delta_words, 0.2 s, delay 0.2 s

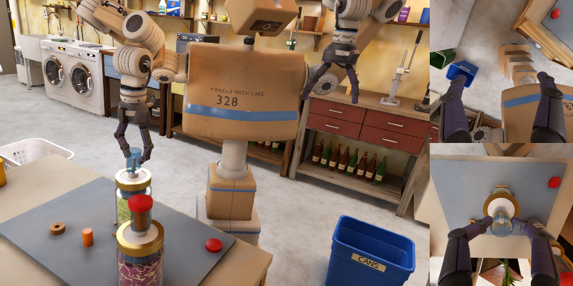R -174 351 702, -1 100 0, 85 1 -53, 30, tips 0 -23 144, 0 23 146. L 343 189 845, 0 100 0, -100 0 -7, 126, tips 0 75 146, 0 -74 147. Base. Camera 1429, 4 39 92, 100 -9 0

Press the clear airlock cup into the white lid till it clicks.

R down 14 tipaway 0 close 15t500533483i500452472 L right 0 tipaway 0 B500500500
